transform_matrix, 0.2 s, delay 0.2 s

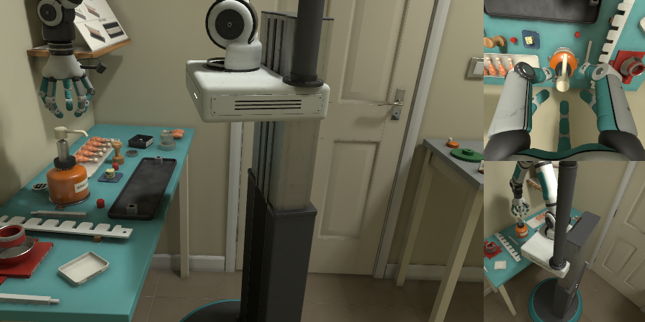R 484 -143 279, 0 0 -100, 90 44 0, 58, tips 0 -37 146, 35 -11 146, 22 30 146, -22 30 146, -34 -11 146. Base. Camera 272 965 591, -23 -89 -40, -97 23 5
matrix: -0.436 0.900 0.005 0.484 0.900 0.436 -0.004 -0.143 -0.005 0.003 -1.000 0.279; gripper: 0.058; thumb: 0.000 -0.037 0.146; index: 0.035 -0.011 0.146; middle: 0.022 0.030 0.146; ring: -0.022 0.030 0.146; little: -0.034 -0.011 0.146
base: 0.000 0.000 0.000

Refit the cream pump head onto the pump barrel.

matrix: -0.436 0.900 0.001 0.403 0.900 0.436 -0.002 -0.114 -0.003 0.000 -1.000 0.308; gripper: 0.060; thumb: 0.000 -0.038 0.146; index: 0.036 -0.011 0.146; middle: 0.023 0.030 0.147; ring: -0.022 0.031 0.146; little: -0.036 -0.012 0.146
